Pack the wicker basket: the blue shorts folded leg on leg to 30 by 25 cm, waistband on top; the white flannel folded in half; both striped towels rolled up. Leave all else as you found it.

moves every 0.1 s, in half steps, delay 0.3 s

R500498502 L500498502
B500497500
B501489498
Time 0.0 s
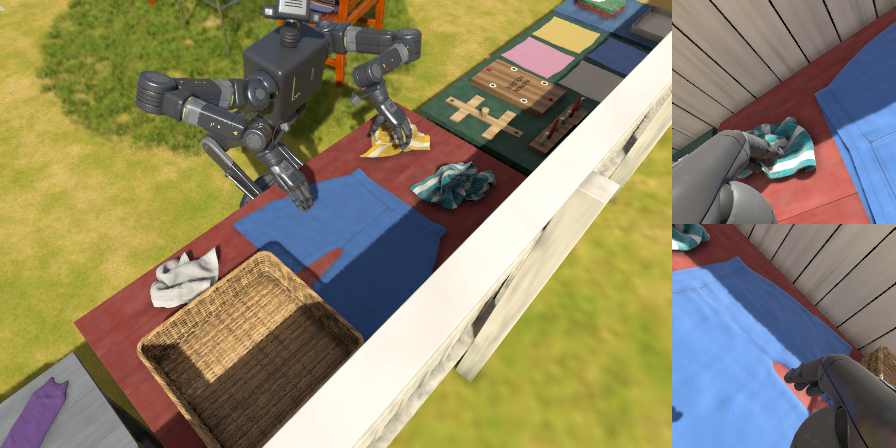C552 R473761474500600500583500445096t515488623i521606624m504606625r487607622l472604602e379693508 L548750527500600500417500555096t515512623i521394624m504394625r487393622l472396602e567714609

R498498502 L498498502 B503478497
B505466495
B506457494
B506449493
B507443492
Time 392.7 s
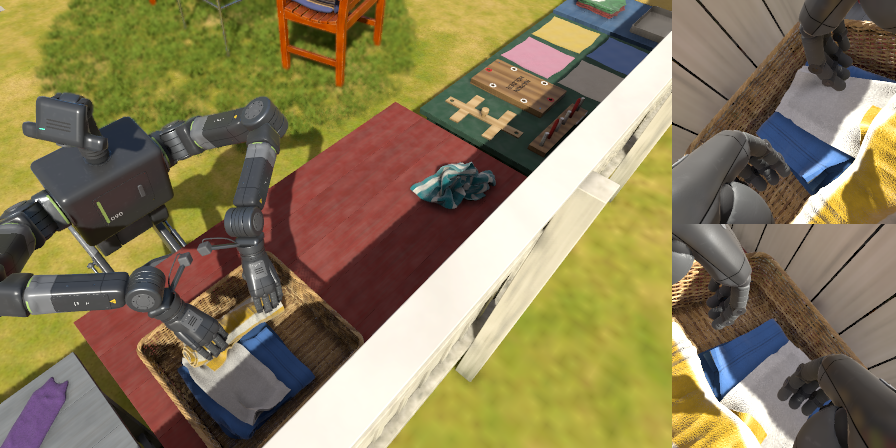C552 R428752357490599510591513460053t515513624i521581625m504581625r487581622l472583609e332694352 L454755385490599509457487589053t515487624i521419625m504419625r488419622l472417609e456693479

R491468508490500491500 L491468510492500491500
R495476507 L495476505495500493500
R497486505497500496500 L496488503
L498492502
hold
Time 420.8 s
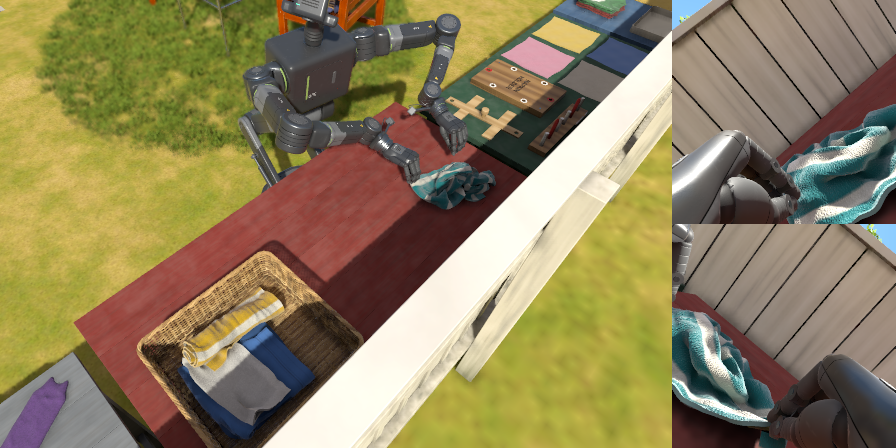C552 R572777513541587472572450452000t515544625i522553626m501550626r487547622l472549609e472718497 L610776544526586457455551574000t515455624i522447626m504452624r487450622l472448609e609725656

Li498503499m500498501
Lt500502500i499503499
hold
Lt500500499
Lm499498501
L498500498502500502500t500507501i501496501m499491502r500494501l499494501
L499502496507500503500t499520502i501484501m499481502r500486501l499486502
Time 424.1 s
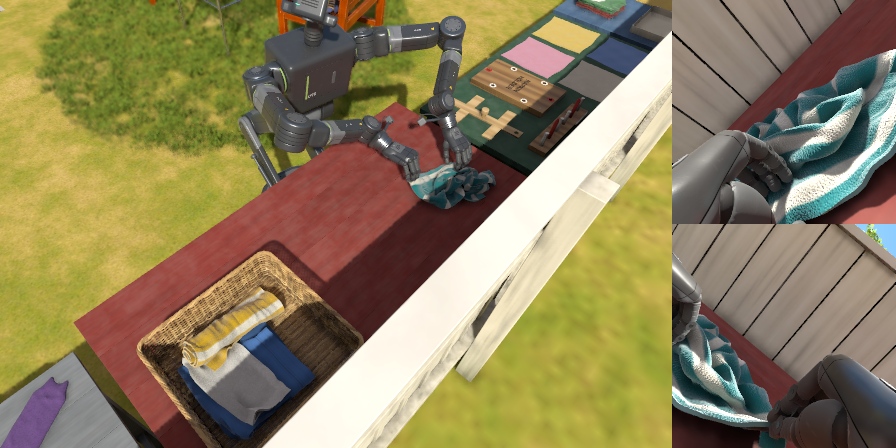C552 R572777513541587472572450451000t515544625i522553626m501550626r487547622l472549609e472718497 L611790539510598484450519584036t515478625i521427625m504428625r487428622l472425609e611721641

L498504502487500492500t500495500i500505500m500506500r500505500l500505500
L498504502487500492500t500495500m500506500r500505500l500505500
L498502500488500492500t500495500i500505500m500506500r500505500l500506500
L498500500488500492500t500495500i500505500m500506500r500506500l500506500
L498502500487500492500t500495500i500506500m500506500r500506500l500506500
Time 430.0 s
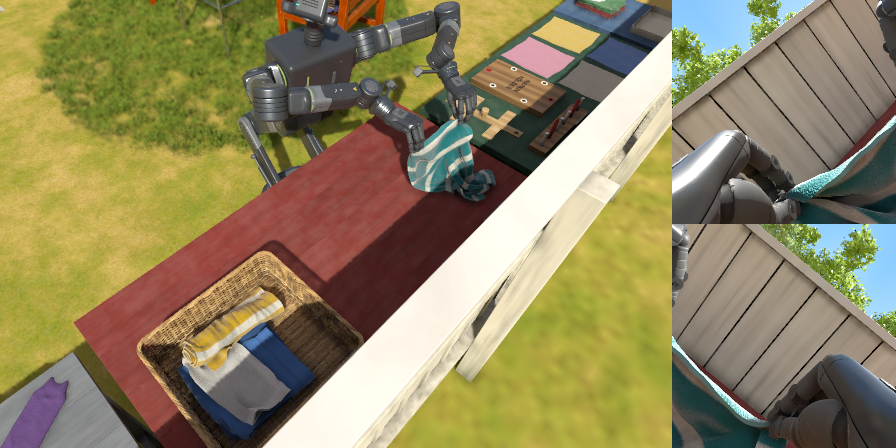C552 R567735505541587472571450450000t515544625i522553626m501550626r487547622l472549609e457693500 L605735536520587454466550579000t516459623i522444626m504446626r487453621l472451610e608712654

R479428483e471478509 L483426483500504500500
R479430485e473478511 L481430483500504498500
R477430486500500498500e473480511 L481430481500504498500
R479428485e473480511 L481428481498504500500
R477430484e475482510 L479428481498504500500
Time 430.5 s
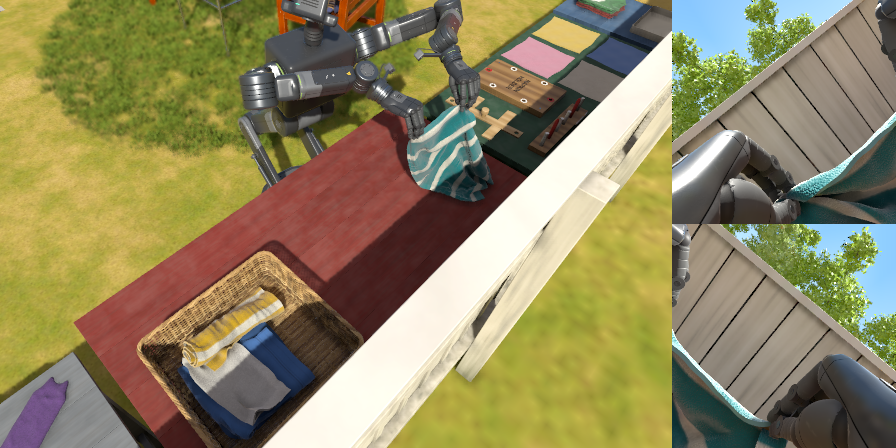C552 R564718502541586471571449451000t515544625i522553626m501550626r487547622l472549609e450686502 L602719532518586453468551580000t516459623i522444626m504446626r487453621l472451610e606704650

R477430482 L479428481498506500500
R475432482 L479428481
R477430484 L479430481500504500500
R477430484500498498500 L479432481500504498500
R477430482 L479430481e481464471
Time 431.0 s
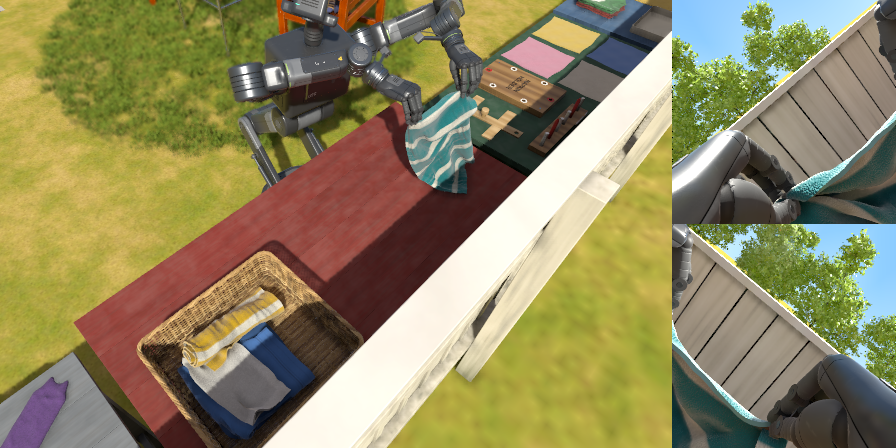C552 R559702497542586471571449452000t515544625i522553626m501550626r487547622l472549609e444682505 L598702527517586451471551581000t516459623i522444626m504446626r487453621l472451610e604696643

R475430482 L479430481498504498500e477460469
R475432482 L477432482
R475432482498500498500e490486512 L477432482
R475432482e492486512 L476430480498502500500
R473432482e494488511 L474432480498504500500
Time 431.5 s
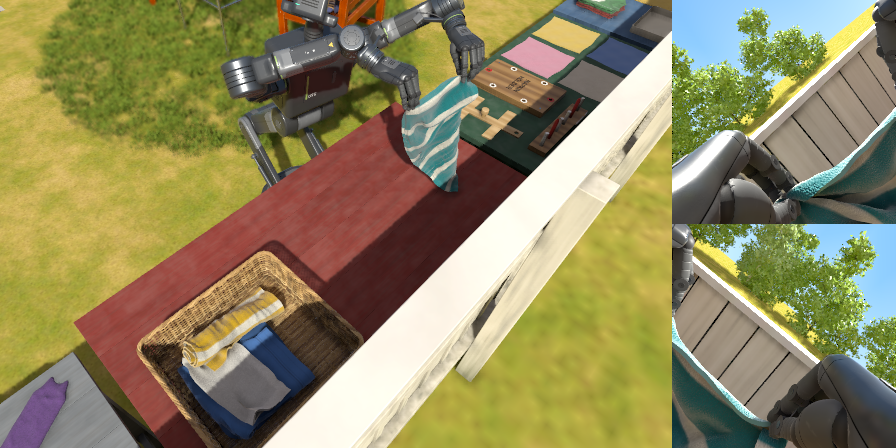C552 R554686493543586471571448452000t515544625i522553626m501550626r487547622l472549609e440679507 L593686522516586451474552582000t516459623i522444626m504446626r487453621l472451610e600688636

R472434480e497490509 L474434480
R472434480500498498500e499490508 L474434480
R474436480 L474432478498502498500
R472438480 L472436480498504498500
R475442484 L475444482
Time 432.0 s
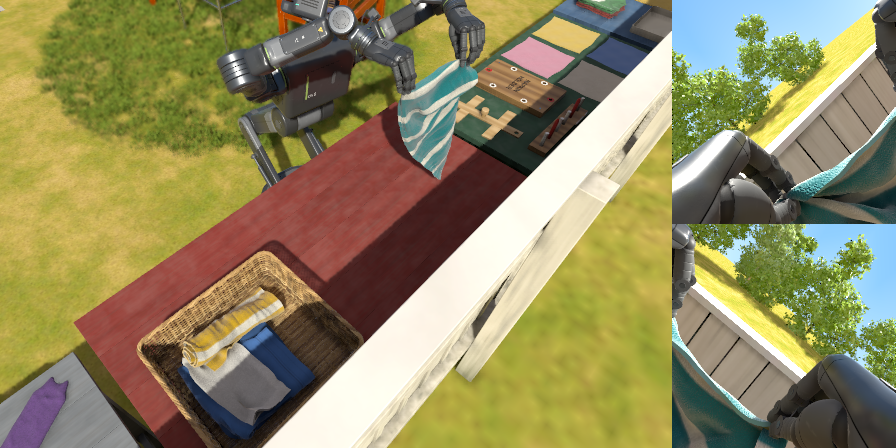C552 R548670488543585471571448453000t515544625i522553626m501550626r487547622l472549609e439676509 L588671517514585450476552582000t517459623i522444627m504446626r487453621l472451610e594680628

R480454487 L482456487
R487470494 L487470492
R493486497
hold
hold
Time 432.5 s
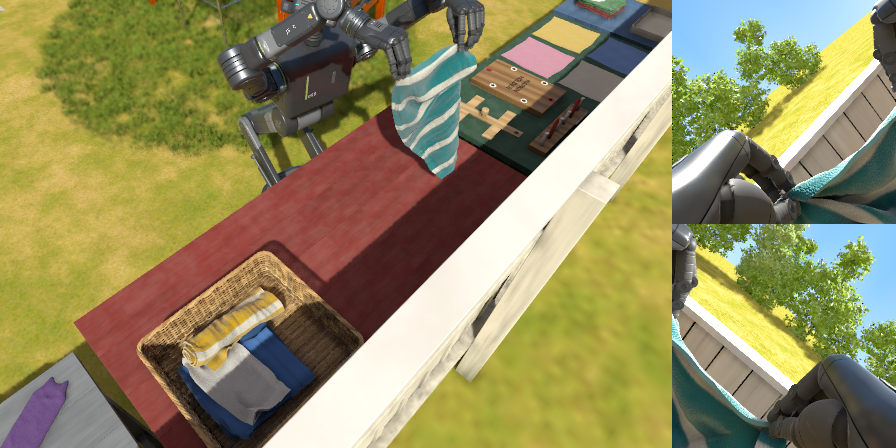C552 R543657483544585471571447453000t515544625i522553626m501550626r487547622l472549609e440674511 L583657512514585449478553582000t517459623i522444627m504446626r487453621l472451610e587674620

hold
L498496502
L498496502
R499498504
hold
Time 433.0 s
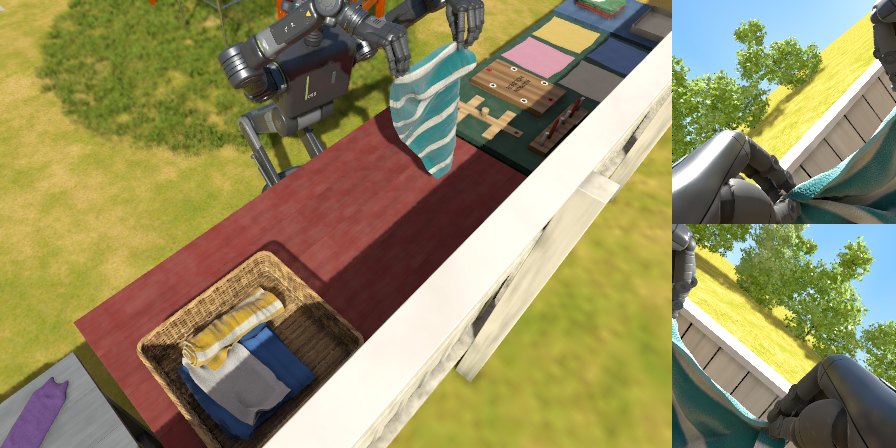C552 R542655483544585471571447453000t515544625i522553626m501550626r487547622l472549609e440674511 L582656512514585449478553582000t517459623i522444627m504446626r487453621l472451610e586673619

hold
hold
hold
hold
hold
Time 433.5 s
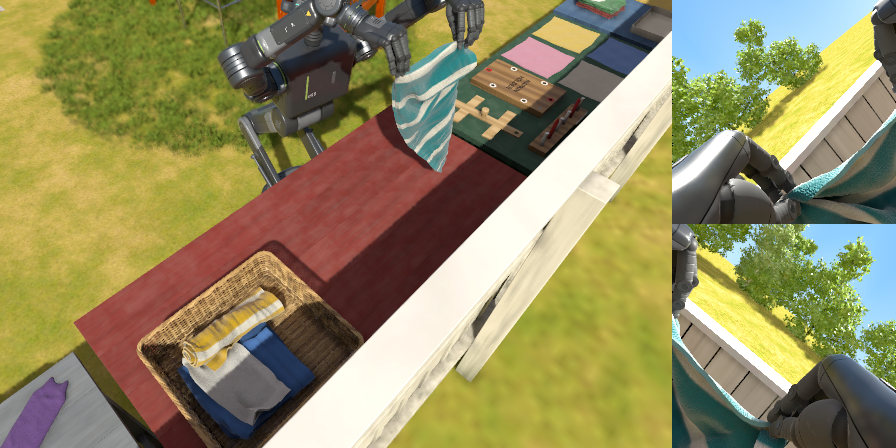C552 R542655483544585471571447453000t515544625i522553626m501550626r487547622l472549609e440674511 L582655512514585449478553582000t517459623i522444627m504446626r487453621l472451610e586673619

hold
hold
hold
hold
hold
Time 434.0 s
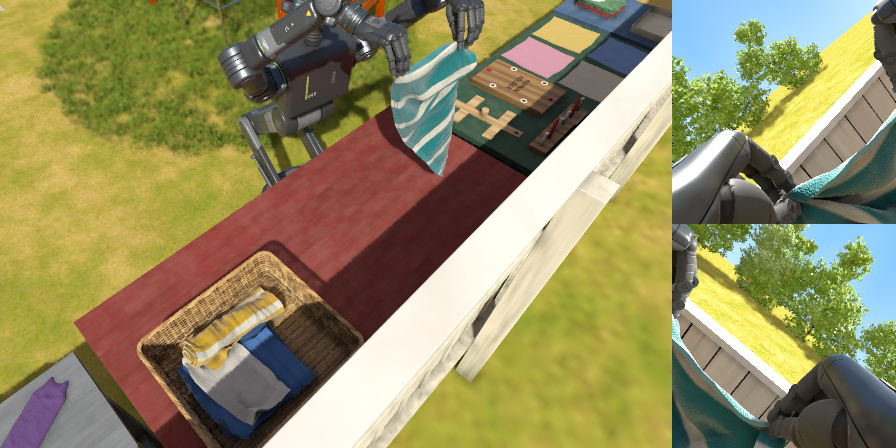C552 R542655483544585471571447453000t515544625i522553626m501550626r487547622l472549609e440674511 L582655512514585449478553582000t517459623i522444627m504446626r487453621l472451610e586673619

hold
B501496501
B503488504
B506476508
B509465512
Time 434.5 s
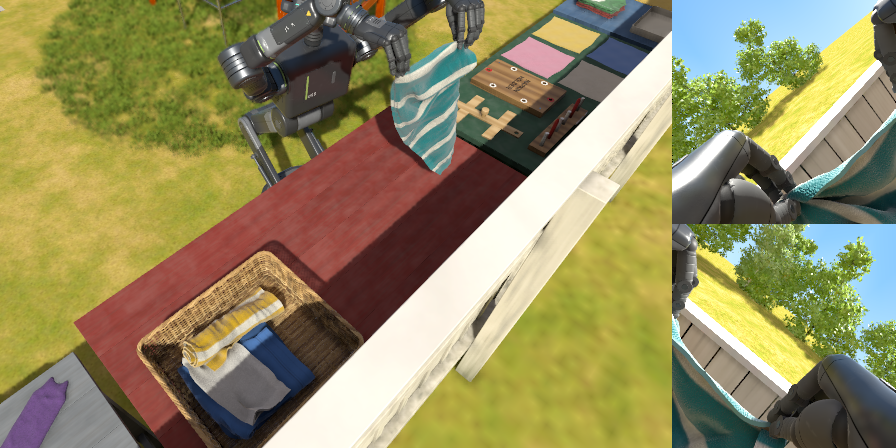C552 R542655483544585471571447453000t515544625i522553626m501550626r487547622l472549609e440674511 L582655512514585449478553582000t517459623i522444627m504446626r487453621l472451610e586673619

B512454515
B515446518
B517440520
B518436522
B518435523
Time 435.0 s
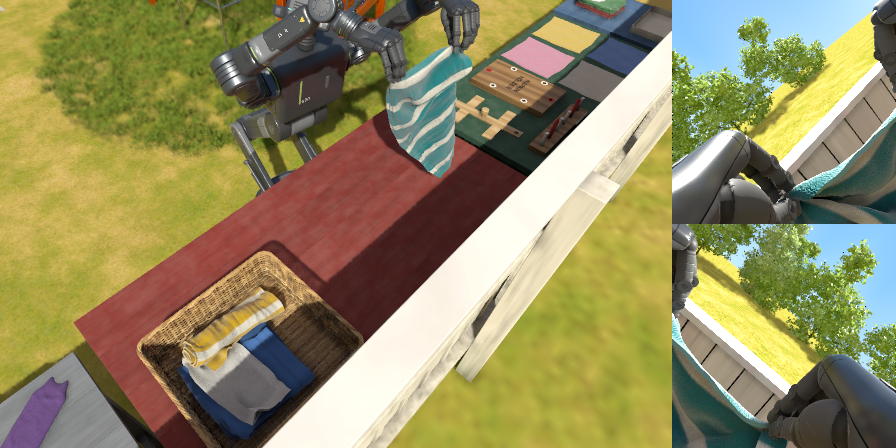C552 R538655475545585472572447456000t515544625i522552626m501550626r487547622l472549609e434674499 L577655505515585449475553581000t516459623i522444627m504446626r487453621l472451610e577673611

B518435523
R496496503 B517437521
B516441520
B515446518
B513455515
